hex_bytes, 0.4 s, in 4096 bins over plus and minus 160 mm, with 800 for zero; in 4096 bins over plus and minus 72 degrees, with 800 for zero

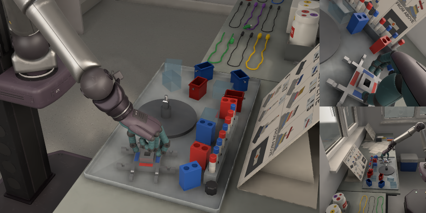R -37 727 830, 0 100 0, 99 0 -11, 46, tips 15 16 124, 23 77 125, 6 77 125, -10 40 66, -22 39 60. Base. Camera 778, 0 58 82, 100 1 0

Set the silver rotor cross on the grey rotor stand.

7FB80285A8017F37FF84B800800800800800800800800800800800800800800800800800800
